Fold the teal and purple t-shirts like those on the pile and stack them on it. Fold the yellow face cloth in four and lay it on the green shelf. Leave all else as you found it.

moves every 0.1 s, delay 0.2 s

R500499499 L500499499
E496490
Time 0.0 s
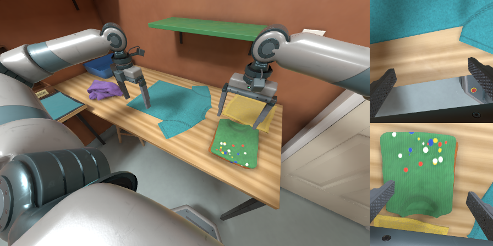C548 R552589340500600500413500550128e621533292 L443593374500600500587500450128e369541334 E531547

E486465
E472432
E461405
R501499498 E457395
E461404
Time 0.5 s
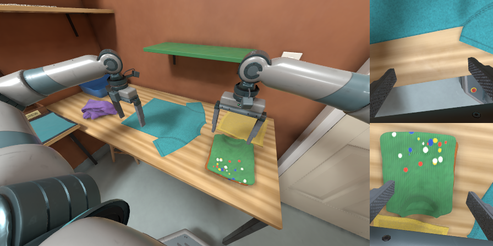C538 R544592342500600500410500544128e616536298 L433596368500600500590500456128e362544323 E527538

E473433
hold
hold
hold
hold
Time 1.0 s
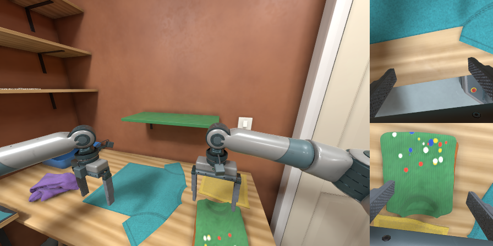C515 R526599344500600500404500529128e605544313 L412604351500600500596500471128e350552296 E517515

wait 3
E511506
E536519
E570537
E602554
E626566
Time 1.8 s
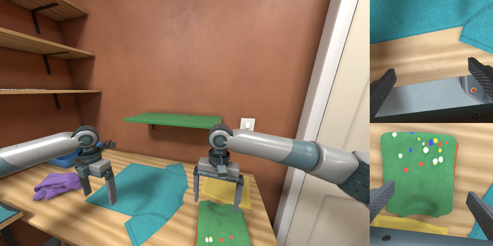C516 R531599343500600500405500533128e608543308 L417604355500600500595500468128e353551302 E520516

E636572
E631569
E612559
E579542
hold
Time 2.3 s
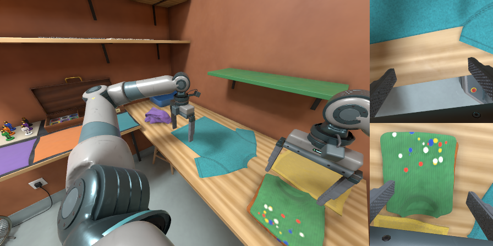C535 R592593307500600500443500582128e634537234 L507597384500600500557500418128e424545378 E556535

hold
hold
hold
hold
hold
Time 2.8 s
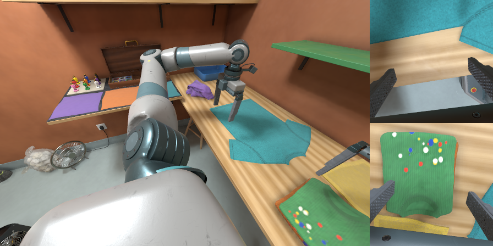C543 R609590281500600500467500594128e629534199 L548595378500600500533500406128e466542396 E571543

hold
R500500495500496500496 L504499494500504500496
R500501491500493500492 L508500490500508500492
R501502488500490500500 L513501486500511500500
R502503486500488500495 L515501484500512500495
R502503486500487500500 L516501483500514500500
R502503485500486500494 L517501482500515499494
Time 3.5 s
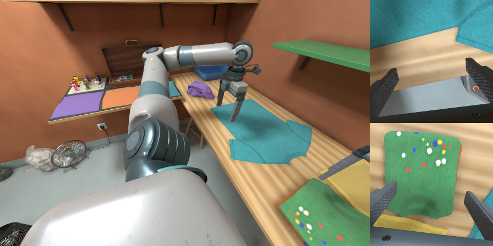C543 R609591278500600500459500591115e630536196 L552595375500600500524500403115e471539396 E572543

R502504484500486500500 L518501481500516499500
R501504483500485500494 L519501481500516499494
R502504482500484500500 L519502480500517500500
R502504481500483500494 L520502479500517500494
R502504481500483500500 L521502478500518500500e530483497
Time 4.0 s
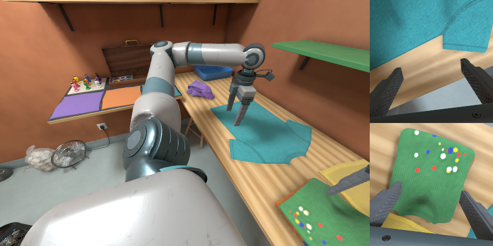C543 R610592273500600500443500582103e631538191 L559596369500600500503500400103e479535397 E572543

R502504480500483500494 L522502478500519500494
R502505480500483500500 L522502478500519499500
R502505480500482500493 L523502477500519499493
R502505480500482500500 L523502477500519499500
R502504480500482500493 L523503477500520500493
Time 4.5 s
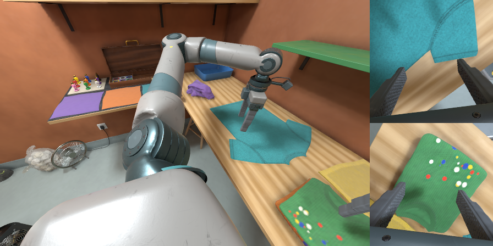C543 R612595265500600500423500564091e632541184 L568598360499600500476500403091e491529396 E572543

R502505480500482500500 L523503477500520500500
R503505480500481500494 L523503477500520500494
R502505480500481500500 L523502477500519499500e533491490
R502504479500482500494 L523502477500519499494
R502504480500482500500 L522502477500519499500
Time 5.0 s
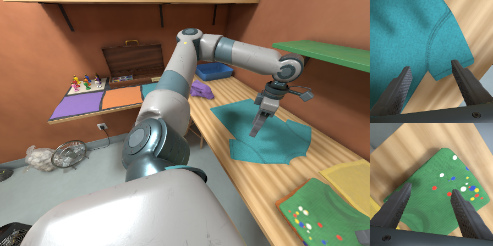C543 R613597257500600500408500540071e632544175 L579599351499600500448500415071e506525393 E572543

R502504480500483500494 L522502477500519500494
R502505481500483500500 L522502478500519500500
R502505481500483500494 L522502479500518500494
R502504482500483500500 L520502479500518499500
R502504482500484500495e497502483 L519502480500517499495
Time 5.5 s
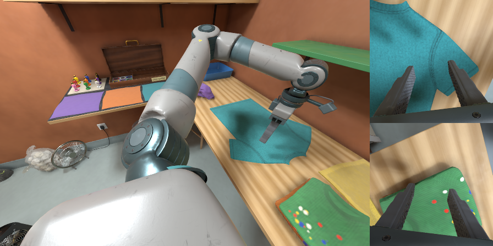C543 R614599249500600500401500514059e632547167 L589600341499600500426500433059e520522389 E572543

R502503483500485499500 L519502481500516499500e525497488
R502503484500486499496 L518502482500515500496
R502503485500486500500 L517501483500514500500
R501504486500487500496 L515502484500514500496
R501503487500488500500 L515501485500513499500
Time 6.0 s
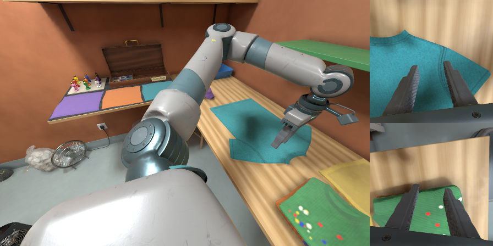C543 R615601241501600500401501490044e631548159 L598602333500600500411500454044e531521384 E572543

R501502489500490500500 L513501487500511499500
R500501492500493500500 L508500491500507499500
hold
L500499499500501500500
hold
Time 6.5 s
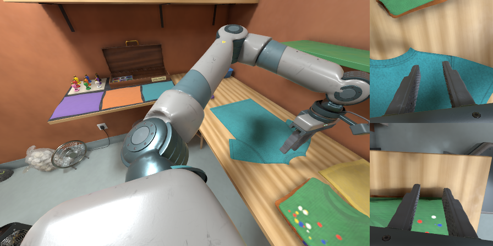C543 R616603236500600500404500473040e630550154 L604603327500600500404500471040e539522380 E572543

hold
hold
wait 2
R499499499 L498498499
hold
hold
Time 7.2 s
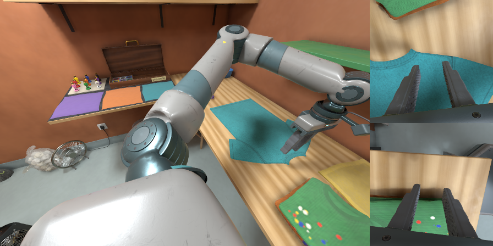C543 R616603236500600500404500472040e630550153 L604603327500600500404500472040e539522380 E572543

hold
hold
B500502500
B499508500
B497517500
B495526500
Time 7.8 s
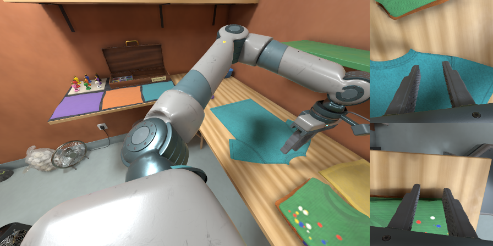C543 R616603236500600500404500472040e630550153 L604603327500600500404500472040e539522380 E572543

B494535500
R497498502 B492543500
B491550500
B490556499
B490560499
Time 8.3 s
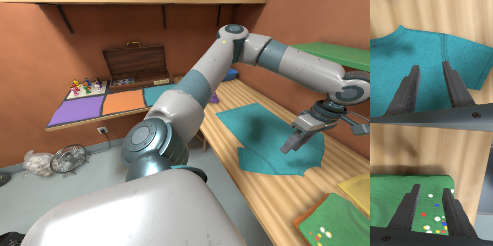C543 R616603236500600501404500472040e631550151 L604603327500600500404500472040e540522378 E572543

B489564500
B489567500
B488569500
B488570500
B488569500
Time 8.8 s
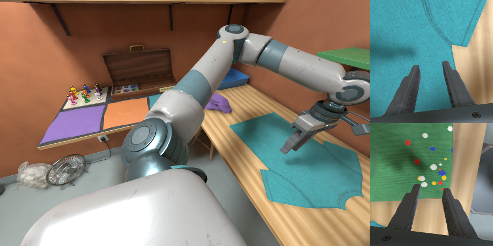C543 R616603236500600500404500472040e631550150 L604603327500600500404500472040e541522377 E572543

B489566499
B489562500
B490558500
B491553500
B492547500
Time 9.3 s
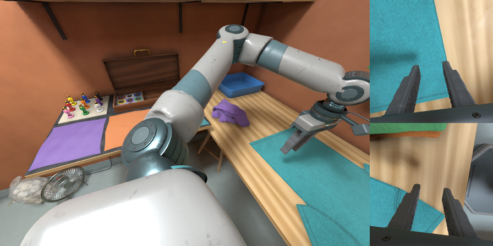C543 R616603236500600500404500472040e631550150 L604603327500600500404500472040e541522377 E572543

L500499498 B493540500
B495532500
B496523500
B497513500
B499505500
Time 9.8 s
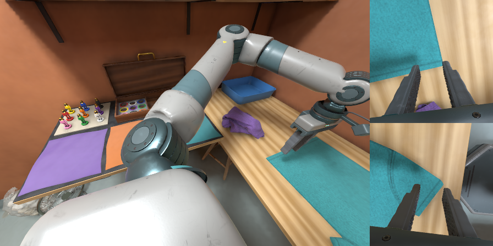C543 R616603236500600500404500472040e631550151 L605603327500600500404500472040e540522378 E572543

hold
hold
hold
hold
hold
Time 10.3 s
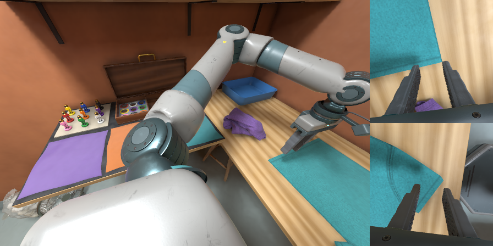C543 R616603236500600500404500472040e629550153 L604603327500600500404500472040e539522380 E572543

hold
hold
E498500
E483501
E456503
E422506
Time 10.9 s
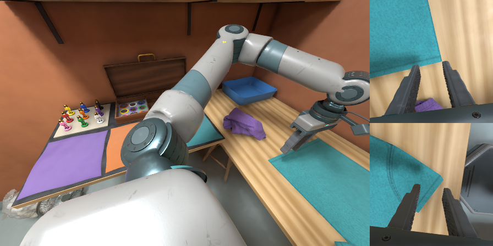C543 R616603237500600500404500471040e630550154 L604603327500600500404500471040e538522380 E571543

E391509
E367511
E352512
E349512
E357511
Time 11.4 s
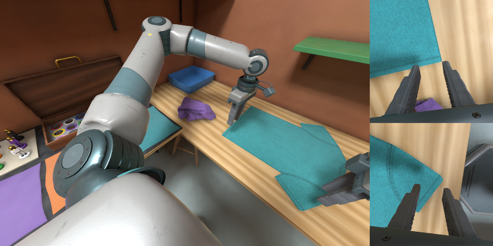C546 R596602299500600500435500424040e653549237 L536602368500600500435500424040e453521377 E538546

E376510
E405508
E440505
hold
hold
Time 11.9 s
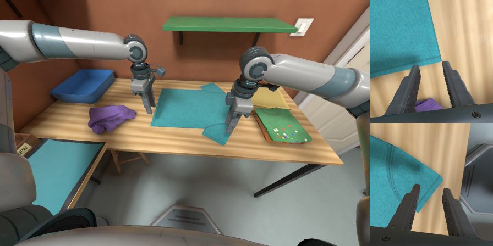C549 R543601341500600500489500401040e625548322 L455601365500600500489500401040e381520325 E504548

hold
hold
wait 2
R499506499500499500500 L499506500500499500500
R499514499500497500500 L498514500500498500500
R498521499500496500500 L497522501500496500500
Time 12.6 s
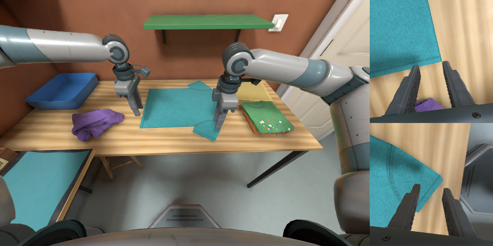C549 R536601344500600500496500400040e619548330 L446601362500600500496500400040e375520316 E500549

R498525499500496500500 L497526501500495500500
R498528500500495500500 L498528501500495500500
R499529499500495500500 L498529500500495500500
R499529499500496500500 L499529500e501514505
R500528499500497500500 L499528499501497500500e502513505
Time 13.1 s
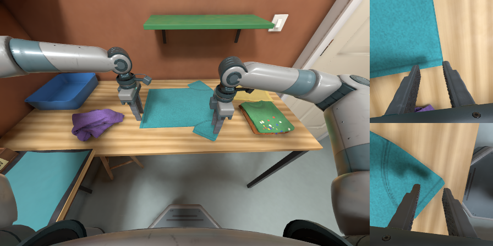C549 R535612344500600500502500400040e619554331 L445612362500600500502500400040e375525318 E500549

R500526499 L500525499e502513505
R500521499 L500522499e502513505
R500514499 L501514499e502509504
Le501505502
R501501500501500500500
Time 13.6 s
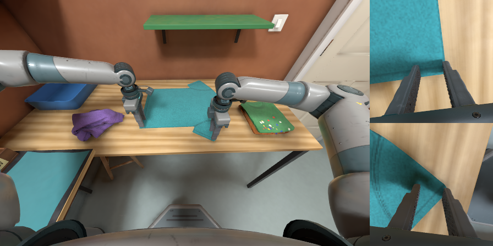C549 R535623344500600499506499400040e618561330 L445623362500600500506500400040e375531319 E500549

L500499499
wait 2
R500499499
L500500499
R500501499 L500501499
R500502499 L500502499
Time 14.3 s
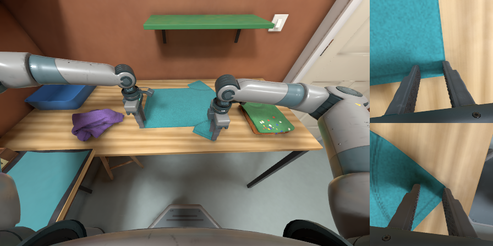C549 R535624344500600500506500400040e619562330 L445624362500600500506500400040e375532320 E500549

R500503499 L500503499
R500503499 L500503499
R500503499 L501503499
R500502499 L501503499
R500502499 L501503499
